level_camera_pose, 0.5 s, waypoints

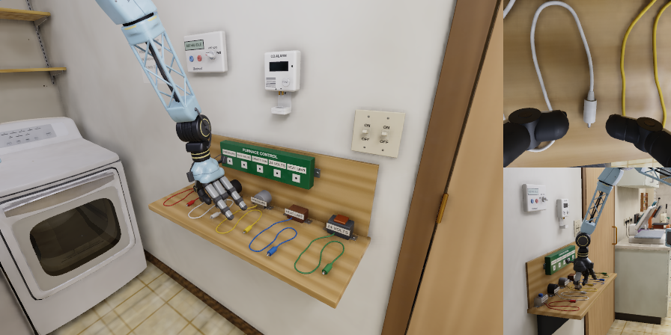R -150 458 784, 13 99 1, 72 -9 -68, 33, tips 0 -29 158, 30 123 158, 0 27 160, -30 123 158. Camera 504, -1 38 93, 100 4 0
R462614446513599501572491432033t500500500i500500500m500500500r500500500

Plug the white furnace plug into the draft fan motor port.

R467623447505600496573494432019t500506499i500502499m500491500r500502499
